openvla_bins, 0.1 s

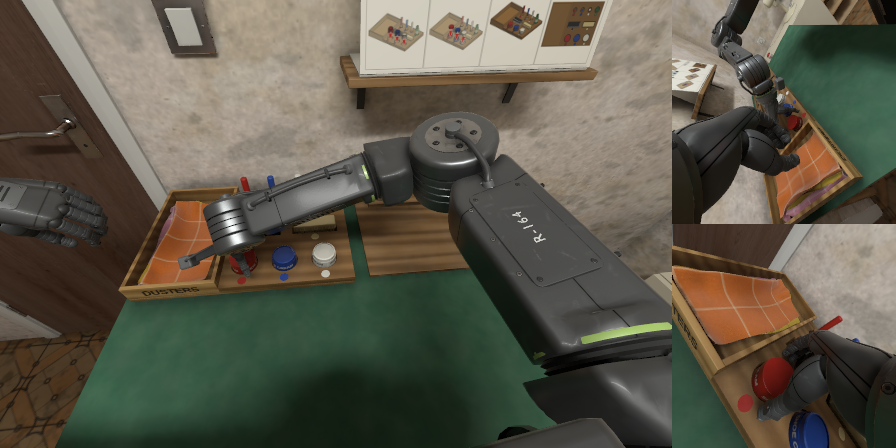R -194 66 553, 0 69 72, -44 -65 62, 73, tips 13 -4 105, 18 82 105, 3 81 106, -11 80 103, -23 81 89. L -373 22 387, -4 47 88, -99 7 -8, 19, tips 16 -28 105, 18 -60 105, 3 -60 105, -10 -61 102, -23 -62 92. Base. Head -12 46. Camera 1296, 0 -69 -72

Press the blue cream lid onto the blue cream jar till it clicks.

128 128 128 128 128 128 230 128 128 128 128 128 128 128 128 128 128 128 128 128 128 128 128 128 128 128 128 128 58 128 128 128 128 128 128 128 128 128 128 128 128 128 128 128 128 128 128 128 128
